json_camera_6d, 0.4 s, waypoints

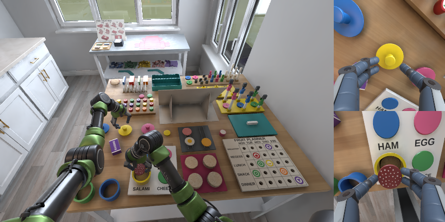R -131 274 741, 1 71 71, 100 -2 1, 48, tips 0 -33 145, 12 32 146, -12 33 146. L -277 80 975, 0 70 72, 83 -40 38, 44, tips 0 31 145, 12 -30 146, -12 -30 146. Base. Camera 1691, 0 -70 -71
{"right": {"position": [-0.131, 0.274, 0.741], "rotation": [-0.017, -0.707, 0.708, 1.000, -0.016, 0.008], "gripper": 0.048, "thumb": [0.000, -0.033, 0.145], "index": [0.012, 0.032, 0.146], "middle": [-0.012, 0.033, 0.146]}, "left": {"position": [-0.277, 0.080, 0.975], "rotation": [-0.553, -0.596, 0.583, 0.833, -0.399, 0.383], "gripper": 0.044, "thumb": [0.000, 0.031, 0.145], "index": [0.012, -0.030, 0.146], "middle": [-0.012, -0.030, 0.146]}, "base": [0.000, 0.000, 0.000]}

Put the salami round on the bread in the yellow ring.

{"right": {"position": [-0.131, 0.274, 0.741], "rotation": [-0.017, -0.706, 0.708, 1.000, -0.015, 0.010], "gripper": 0.034, "thumb": [0.000, -0.029, 0.145], "index": [0.012, 0.030, 0.146], "middle": [-0.012, 0.031, 0.146]}, "left": {"position": [-0.277, 0.080, 0.975], "rotation": [-0.553, -0.596, 0.583, 0.833, -0.399, 0.383], "gripper": 0.044, "thumb": [0.000, 0.031, 0.145], "index": [0.012, -0.030, 0.146], "middle": [-0.012, -0.030, 0.146]}, "base": [0.000, -0.001, 0.000]}
